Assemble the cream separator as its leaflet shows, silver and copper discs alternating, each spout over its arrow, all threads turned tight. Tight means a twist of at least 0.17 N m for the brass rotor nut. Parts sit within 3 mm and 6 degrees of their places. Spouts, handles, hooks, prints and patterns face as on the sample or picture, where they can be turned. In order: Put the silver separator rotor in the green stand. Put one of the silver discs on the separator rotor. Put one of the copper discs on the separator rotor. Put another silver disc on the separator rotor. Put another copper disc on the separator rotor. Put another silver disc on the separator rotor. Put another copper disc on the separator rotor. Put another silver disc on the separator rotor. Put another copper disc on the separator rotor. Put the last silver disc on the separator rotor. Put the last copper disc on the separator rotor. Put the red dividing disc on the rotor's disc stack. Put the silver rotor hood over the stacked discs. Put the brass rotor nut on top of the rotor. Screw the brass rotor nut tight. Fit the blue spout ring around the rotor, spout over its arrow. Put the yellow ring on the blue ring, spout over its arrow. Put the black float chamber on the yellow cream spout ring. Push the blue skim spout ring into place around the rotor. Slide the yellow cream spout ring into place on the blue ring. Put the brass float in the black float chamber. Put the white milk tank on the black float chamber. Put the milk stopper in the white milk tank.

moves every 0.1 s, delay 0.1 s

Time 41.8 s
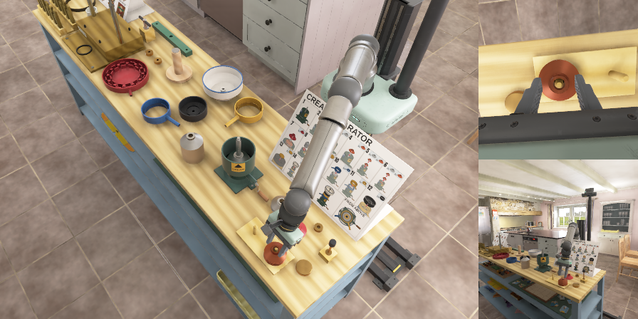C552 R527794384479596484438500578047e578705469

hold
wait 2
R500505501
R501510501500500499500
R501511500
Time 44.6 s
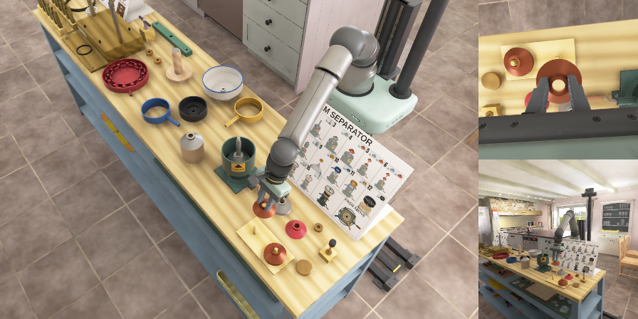C552 R516769416480597483438500578027e575668492

R484475545
R484476546
R483477546
R483479547501501499500
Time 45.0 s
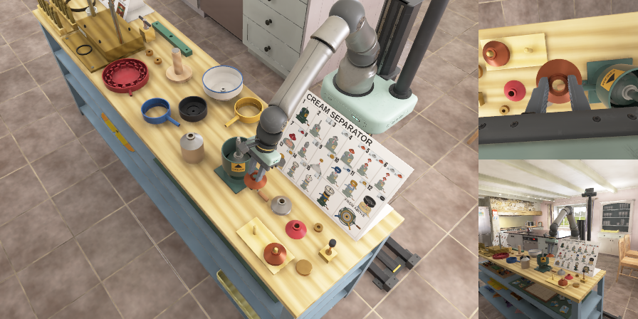C552 R510759434480597483438500578027e575659503

R483480547
R483482548
R483486547
R485494541
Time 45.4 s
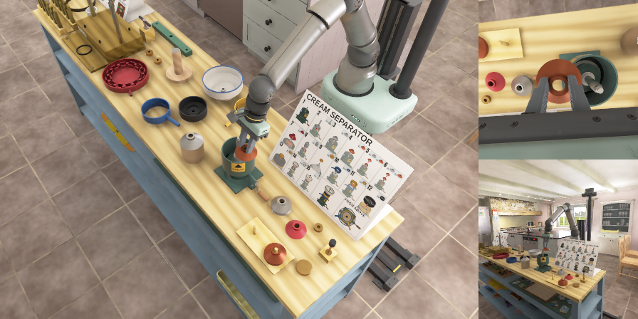C552 R501749458480597484438500579027e575650519

R489502532
R493507518
R497509507
R499506502
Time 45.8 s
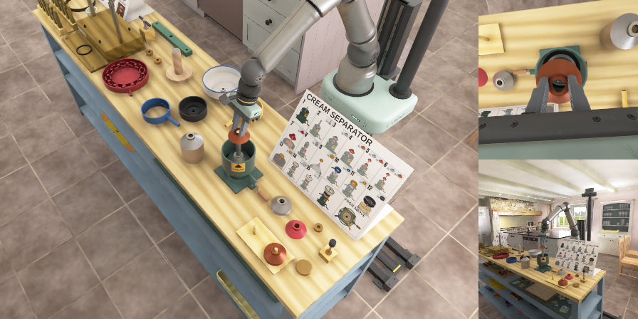C552 R497750469481597484438500579027e573649523

R500502501
hold
hold
R500509499
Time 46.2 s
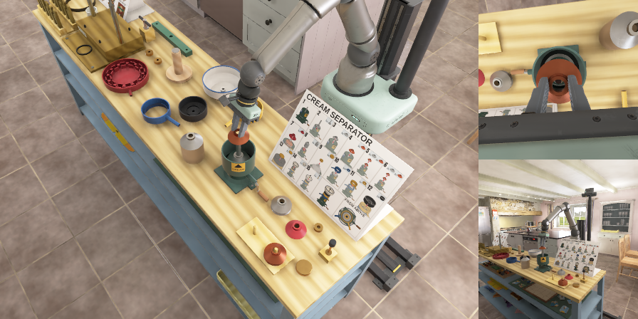C552 R497751470480597484438500579027e573649523

R500518499499500500500
R500522499
R500522500
R500527500
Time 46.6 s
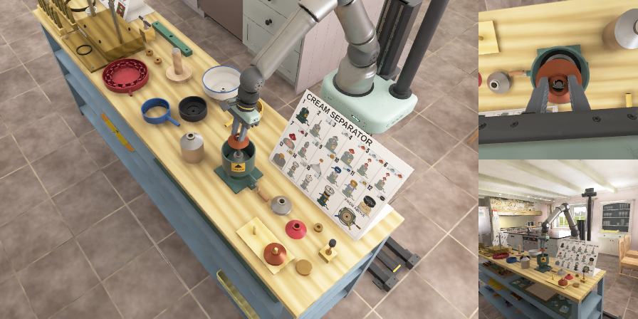C552 R497759469480597484438501579027e570652521

R500533500
R500534500
R500533500
R501524500
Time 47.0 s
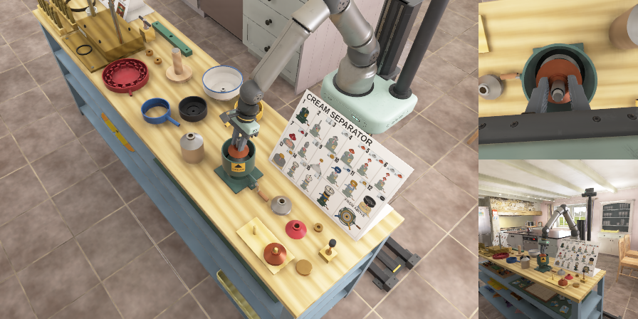C552 R497773469481597484438501579027e563658517

R501514500
R500505500
hold
R500500500
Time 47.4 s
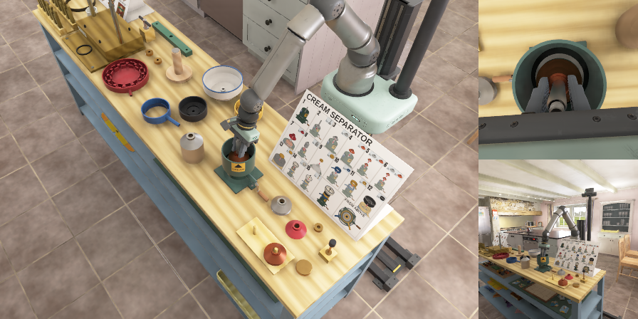C552 R497779469480597484438501579027e562659516

hold
R500500500500500500514
hold
hold
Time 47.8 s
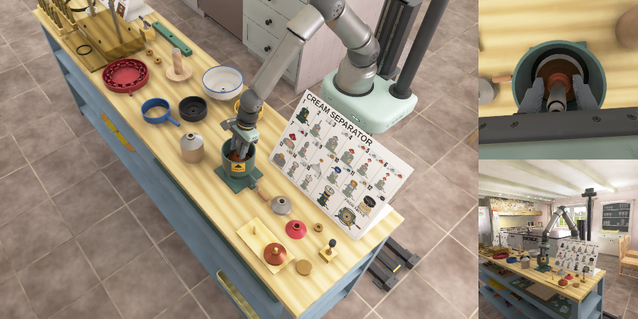C552 R497779469480597484438501579041e562659516

hold
R500499500
R500491500
R500481500
R501466499
R503455498
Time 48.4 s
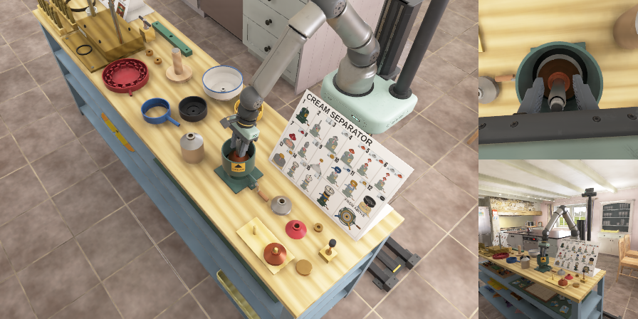C552 R497775469480597483438501579041e564657517

R506450495501501499500
R509451491502503498500
R518460483502505497500
R527472475503507496503
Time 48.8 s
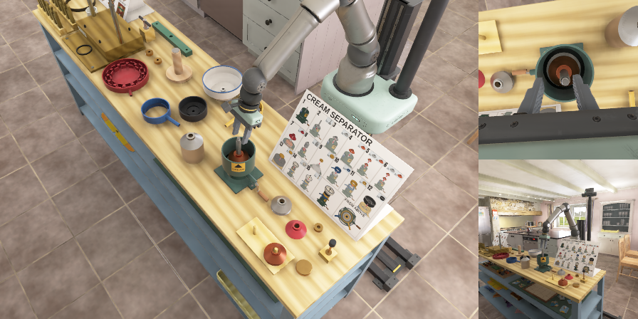C552 R500751466482597486441501581041e576649521

R532495470504508495500
R534517469504508495504
R532530470503508495500
R530535473502507495500
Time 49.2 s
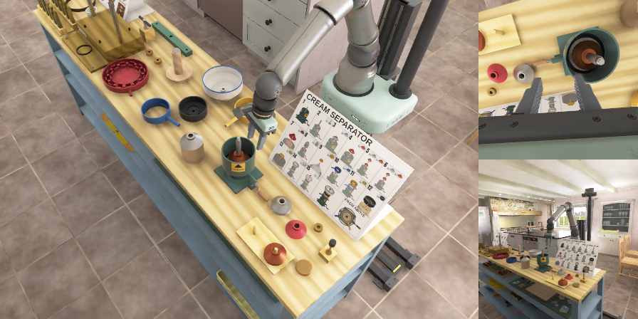C552 R515752453487599493451500587045e579652512

R528538474502507495500
R526540475502507495500e500520469
R525542477502506496500
R523543479502505496503
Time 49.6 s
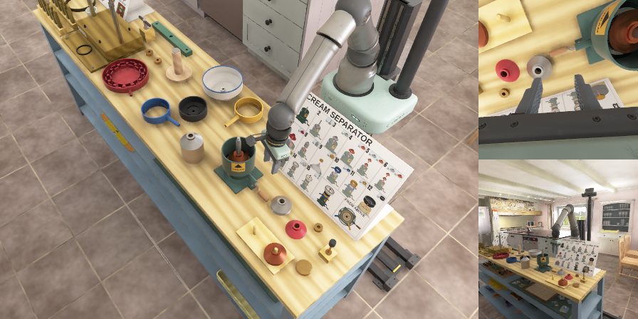C552 R526767443494600497460500592045e579658502

R520546482501504496500
R516547485500504497500
R512542490500503498500
R506534494
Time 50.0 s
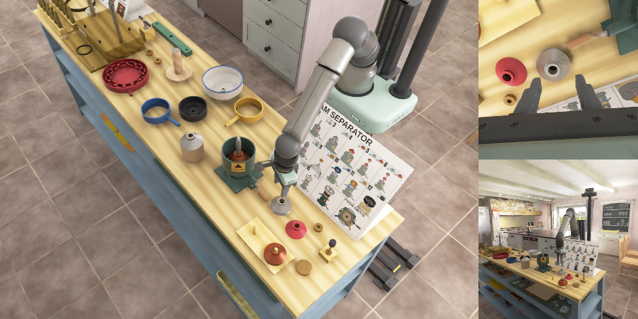C552 R536790434500600500467500595048e576672488

R502522497
R501513499
hold
R500501501
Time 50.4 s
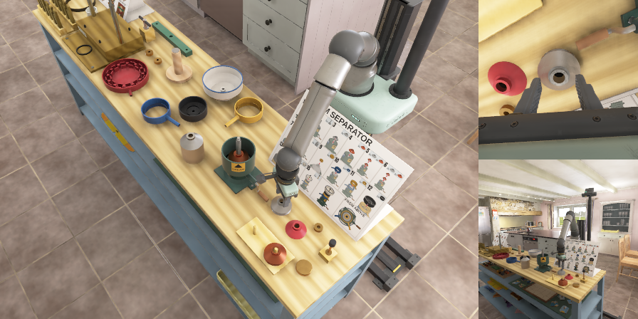C552 R537799433500600500468500595048e575676485

hold
hold
R500505500500501500500
R500510500
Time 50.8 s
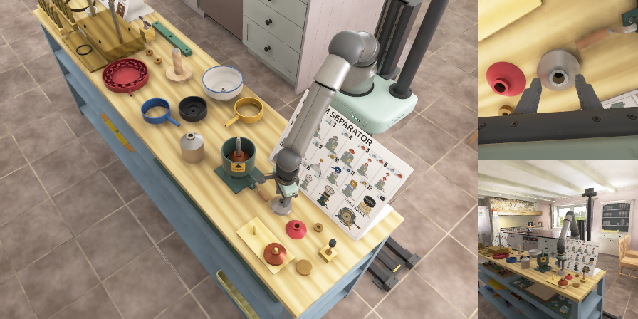C552 R537799433500600499468501595048e575676485

R500510500501500500500
R500508501
hold
R500501500
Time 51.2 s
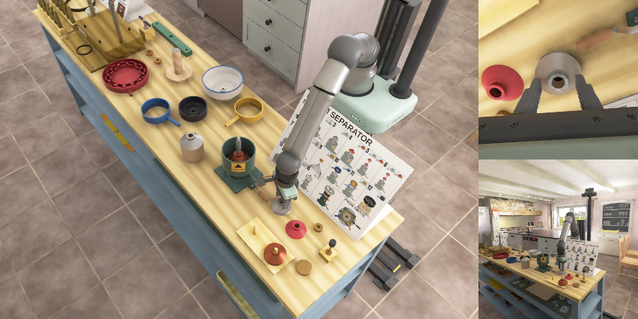C552 R537803434500600500468500595048e574679483

R500500500500500500460
R500500500500500500460
R500500500500500500466
hold
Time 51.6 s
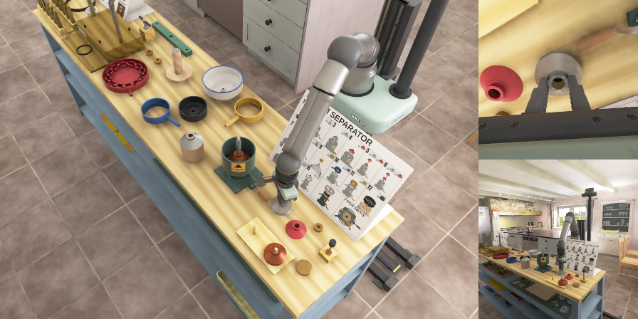C552 R537803434500600500468500595028e574679483

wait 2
R500492500
R500483500
R500474501
R499466502
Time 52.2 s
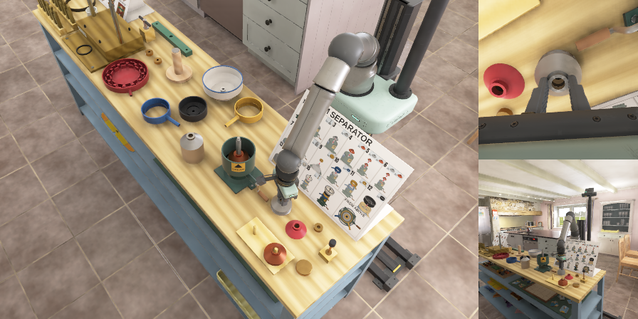C552 R537798434500600500468500595028e576675486

R496457504
R493453506
R488453511
R484455515
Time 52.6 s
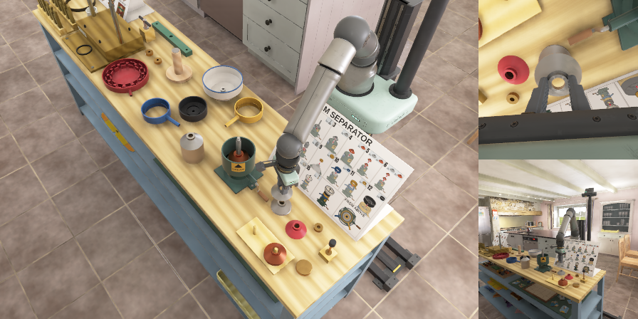C552 R535781435500600500468500595028e578667492

R479459519
R476464522
R472469526
R469473529
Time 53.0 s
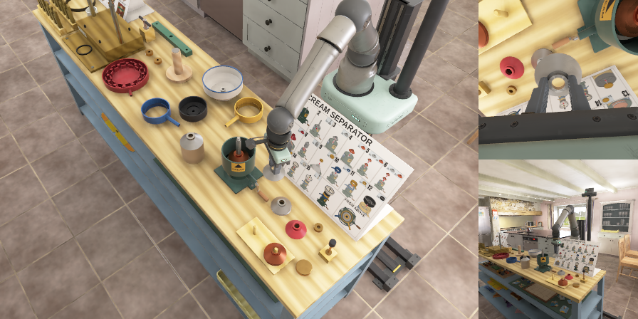C552 R525761445500600500468500595028e578657504

R467478531
R466482532
R466485533
R466488532
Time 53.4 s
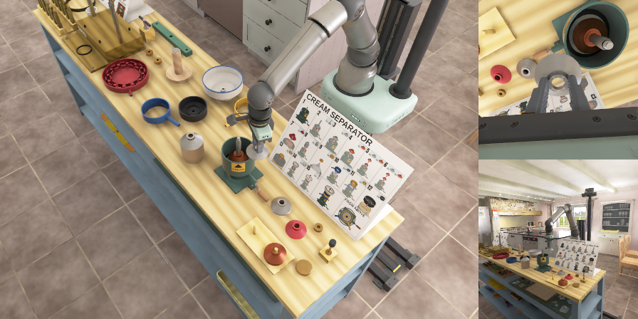C552 R512752457500600500468500595028e574655510

R471495526
R479502520
R488507512
R495507505
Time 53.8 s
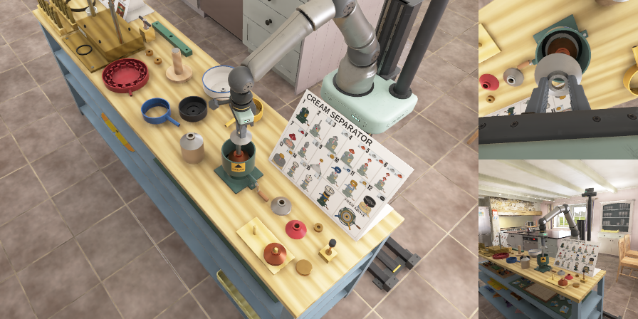C552 R499750470500600500468500595028e568656514

R499505501
hold
hold
hold
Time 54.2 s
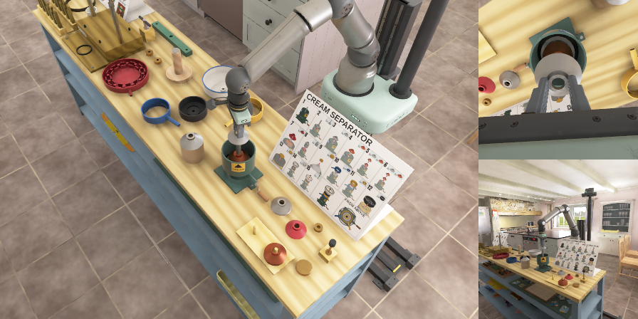C552 R498752470500600500468500595028e568656514

R500508500
R500517500
R500522500
R500523500
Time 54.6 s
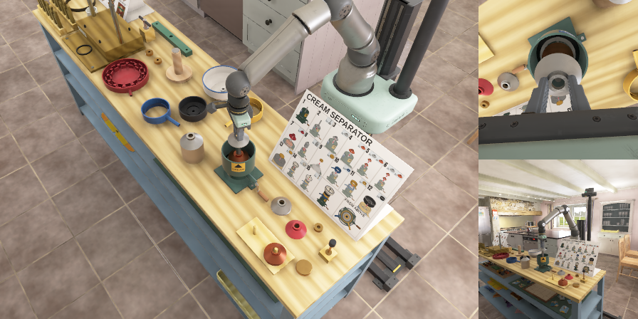C552 R498758470500600500468500595028e566658513

R500526500
R500530500
R500532500
R500531500
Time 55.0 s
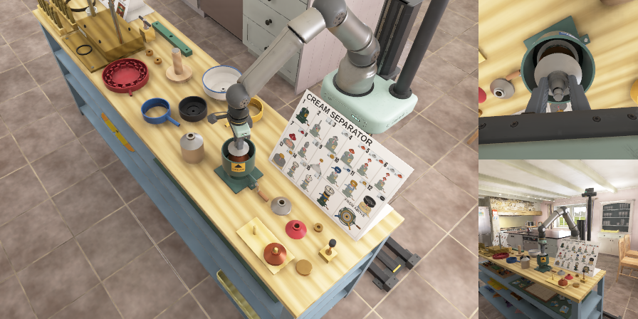C552 R498771470500600501468500595028e562663510

R500523500
R500513500
R500505500
hold
